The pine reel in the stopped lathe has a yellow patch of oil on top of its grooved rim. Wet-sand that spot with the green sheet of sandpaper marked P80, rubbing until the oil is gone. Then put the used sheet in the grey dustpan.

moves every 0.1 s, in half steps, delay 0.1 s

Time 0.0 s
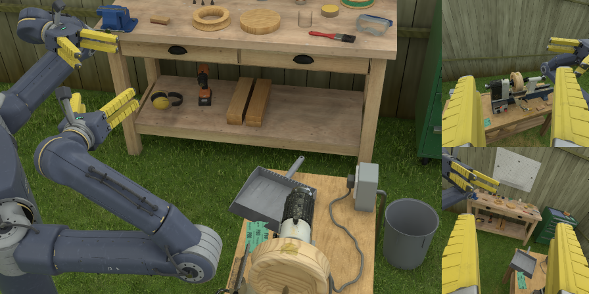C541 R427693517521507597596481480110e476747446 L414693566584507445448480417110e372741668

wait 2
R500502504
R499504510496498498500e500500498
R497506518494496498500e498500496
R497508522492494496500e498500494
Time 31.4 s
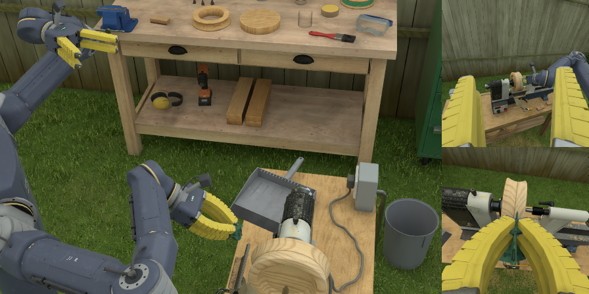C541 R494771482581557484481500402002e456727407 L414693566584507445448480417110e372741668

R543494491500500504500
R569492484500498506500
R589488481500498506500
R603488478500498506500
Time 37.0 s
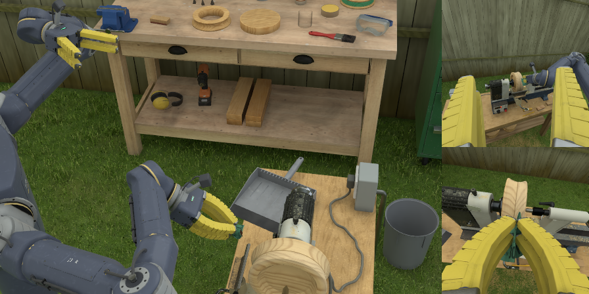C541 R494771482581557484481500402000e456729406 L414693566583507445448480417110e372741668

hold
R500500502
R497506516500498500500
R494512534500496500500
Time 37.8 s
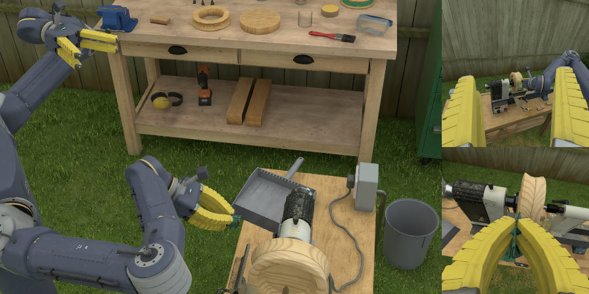C541 R492776499582556491489500401000e464726422 L414693566584507445448480417110e372741668

R494542600500484502500
R500546598500484500500
R506550597502484500500
R510552595502482500500
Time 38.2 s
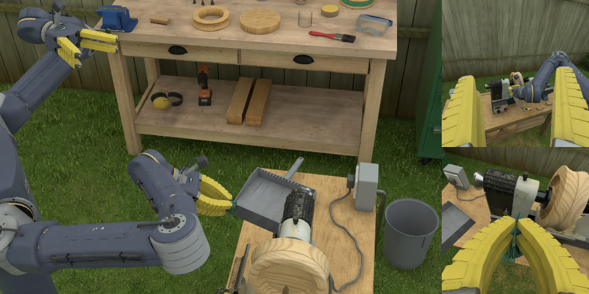C541 R492786520582557500500500400000e472730442 L414693566584507445448480417110e372741668

R515556591502482500500
R519558589500482500500
R523560588500482500500
R527560586502482500500
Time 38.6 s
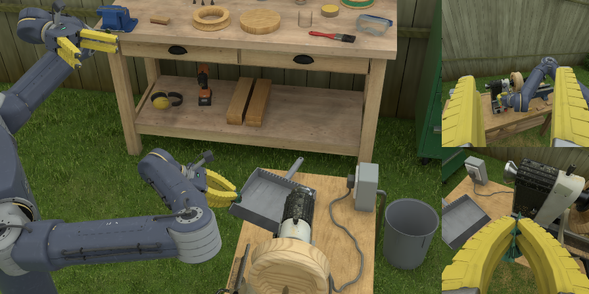C541 R495798539582557509512499401000e477743456 L414693566584507446448480417110e372741668

R529562582502482500500
R531564578500482500500
R534568576500482500500
R538568576502482500500
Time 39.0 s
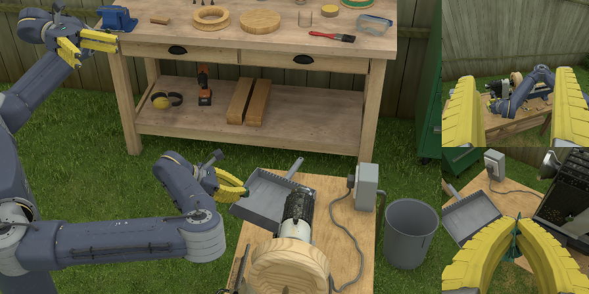C541 R502812557580558519524499403000e478756466 L414693566584507446448480417110e372741668

R540570575502482498500
R540570571502482498500
R538572568502482500500
R540572567500482500500
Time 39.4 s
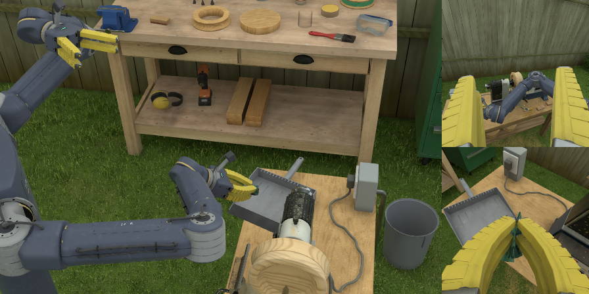C541 R509827573577557529535500406000e478768475 L414693566584507446448480417110e372741668

R540574567500482500500e491538544
R540576565500482500500e489538545
R540576563502482498500e487542547
R540578561502482498500e485544547
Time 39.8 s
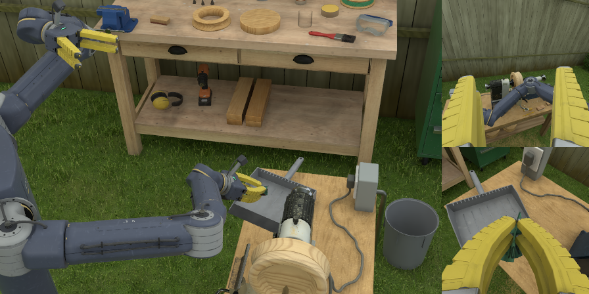C541 R517844588573557538546500411000e475776486 L414693566584507446448480417110e372740668

R537578558500480500500e481546549
R533576556500480500500e479546551
R527566550500482500500
R522560541500486500500
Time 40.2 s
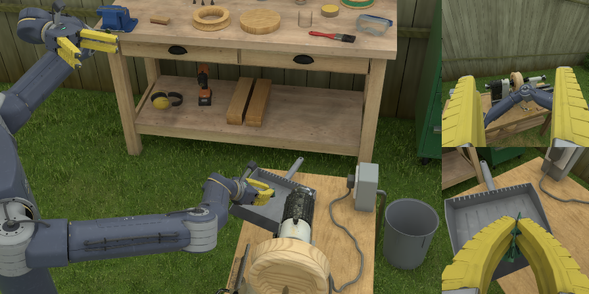C541 R524860600567558547558500418000e470785497 L414693566584507446448480417110e372740668

R520554537500486500500
R518554535500486500500
R514544529500488498500
R511534521500492498500
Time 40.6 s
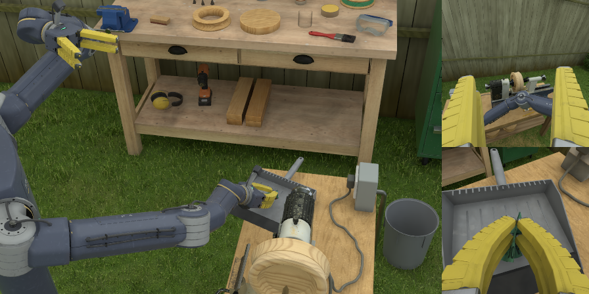C541 R527871608562558553565500424000e465793507 L414693566584507446448480417110e372741668

R510516509
R504506502500498500500
hold
hold
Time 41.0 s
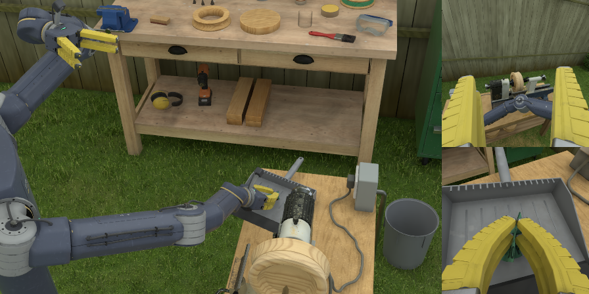C541 R527873610561557555567500426000e463795509 L414693566584507445448480417110e372741668

hold
hold
R500498498500500500540
R500498500500500500540
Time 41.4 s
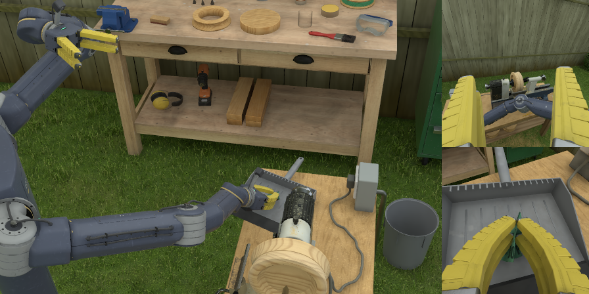C541 R528873610561557555567500426000e463795509 L414693566584507445448480417110e372741668

R500500500500500500540
R500500500500500500540
R500500500500500500540
R500500500500500500540
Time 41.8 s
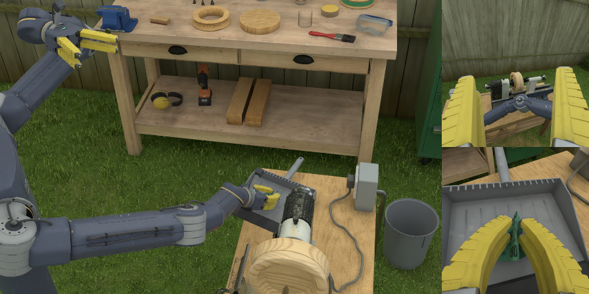C541 R528873610561557555567500425024e463795509 L414693566584507445448480417110e372741668

R500500500500500500540
R500500500500500500529
hold
hold
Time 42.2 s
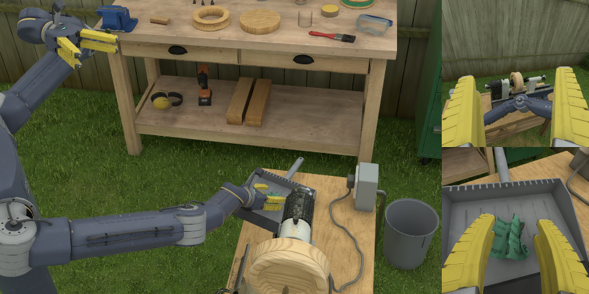C541 R528873610561557555567500425067e463795509 L414693566584507445448480417110e372741668

R500492498
R498476498
R494450494500500500510
R487428489
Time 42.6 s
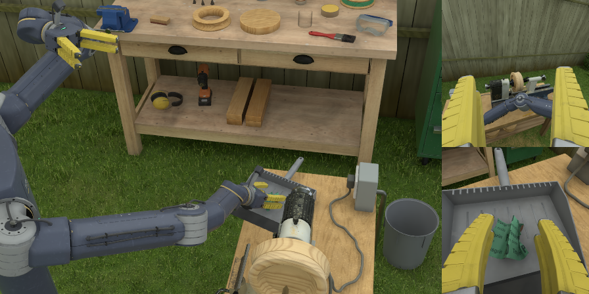C541 R527868609561557555567500425076e466791506 L414693566583507445448480417110e372741668

R477410479500500500512
R464406470
R456410463500500502513
R452422459
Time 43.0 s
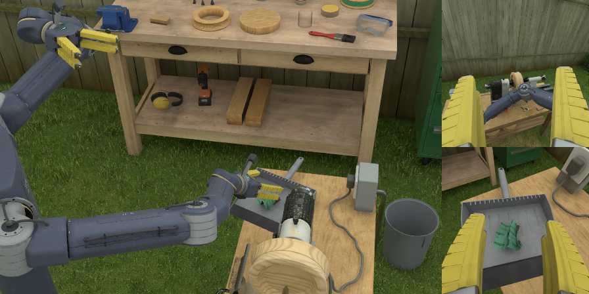C541 R520848603561557554566500425096e473777494 L414693566583507445447480417110e372741668

R456438461500500500514e519448449
R466456470
R479474483
R492490494
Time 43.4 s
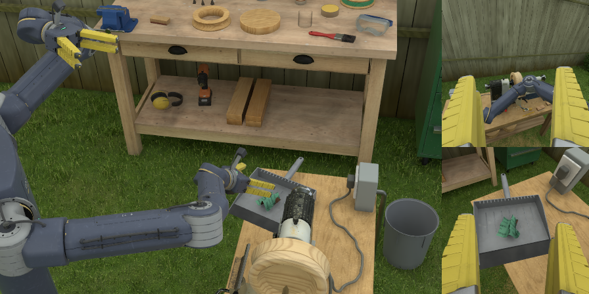C541 R513838596561557555567500425110e476769485 L414693566583507445447480417110e372741668

hold
hold
hold
hold
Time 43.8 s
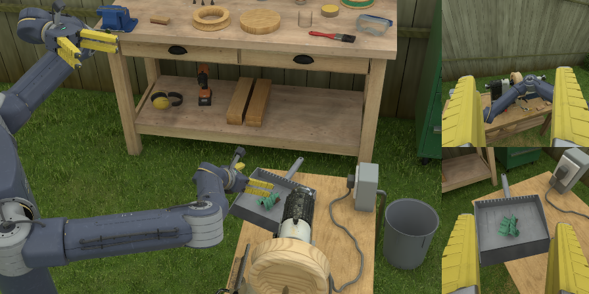C541 R513838596561557554566500425110e476768485 L414693566584507445448480417110e372741668

hold
hold
hold
hold
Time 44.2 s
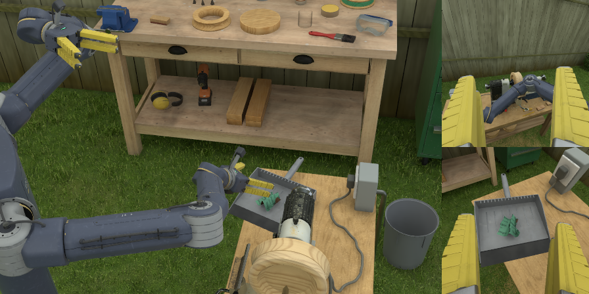C541 R513838596561557554566500425110e476768485 L414693566584507445448480417110e372741668

hold
hold
hold
hold
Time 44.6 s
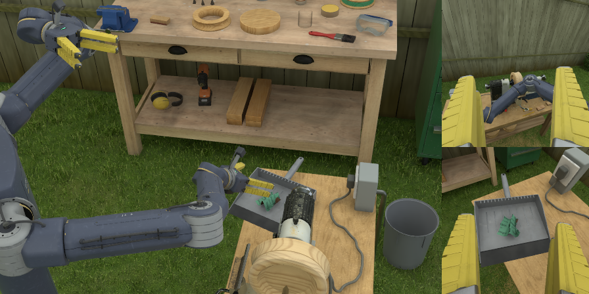C541 R513838596561557554567500425110e476768485 L414693566584507445448480417110e372741668

hold
hold
hold
hold
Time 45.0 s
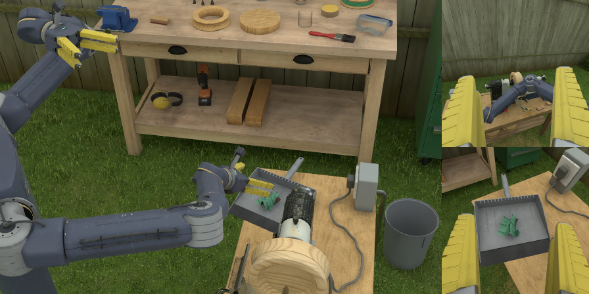C541 R513838596561557554567500425110e476768485 L414693566584507445448480417110e372741668

done
